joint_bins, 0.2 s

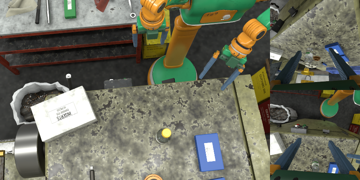R joints 162 -8 121 67 21 109 130, 276 -306 261, 0 0 -100, 0 100 0, 80. L joints 148 7 -123 97 -49 37 -137, 404 -79 155, 44 -43 -79, 53 83 -16, 80. Torso joints 945. Camera 670 -399 1063, -28 3 -96, 10 99 1

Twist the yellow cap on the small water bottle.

128 128 128 128 128 128 128 255 124 125 110 141 100 81 133 255 128
